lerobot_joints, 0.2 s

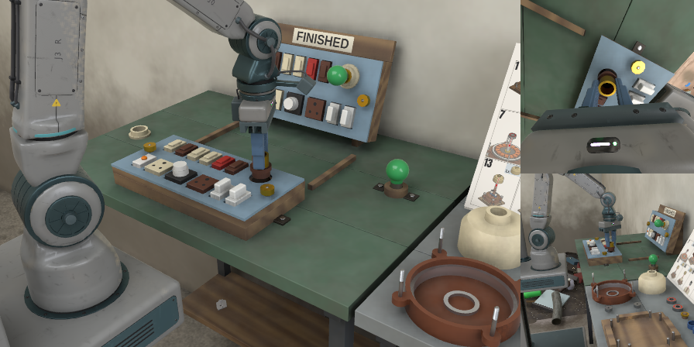R joints 18 5 2 125 0 50 43, 408 -106 86, 0 0 -100, -86 -50 0, 29. Torso joints 398. Camera -325 -735 565, 67 58 -47, 64 -77 -4
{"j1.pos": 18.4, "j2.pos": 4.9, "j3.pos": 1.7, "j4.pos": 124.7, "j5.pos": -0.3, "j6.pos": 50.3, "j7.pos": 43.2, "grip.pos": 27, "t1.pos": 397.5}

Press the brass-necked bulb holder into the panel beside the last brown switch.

{"j1.pos": 18.4, "j2.pos": 5.3, "j3.pos": 1.7, "j4.pos": 125.1, "j5.pos": -0.3, "j6.pos": 49.4, "j7.pos": 43.2, "grip.pos": 17, "t1.pos": 397.5}
